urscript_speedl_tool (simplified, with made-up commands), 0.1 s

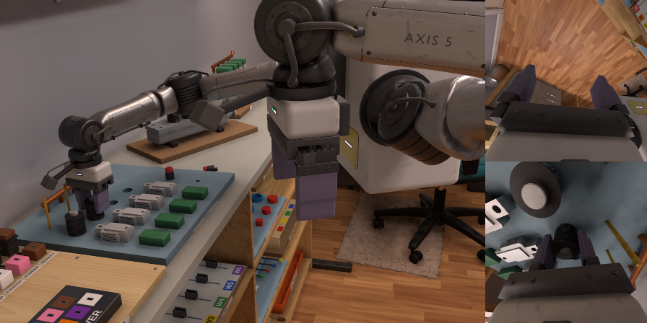R -370 523 1091, 0 100 1, -90 0 43, 39. L 52 237 519, 0 100 0, -16 0 99, 94. Base. Camera 1476, -2 37 93, 100 5 0

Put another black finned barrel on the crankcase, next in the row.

right: speedl(in_tool([0.001, -0.001, -0.010, 0.00, 0.00, 0.00]), a=5)
right: rq_move(252)
left: speedl(in_tool([0.000, 0.000, 0.000, 0.00, 0.00, 0.00]), a=5)
left: rq_move(0)
set_base([0.000, 0.000, 0.00])
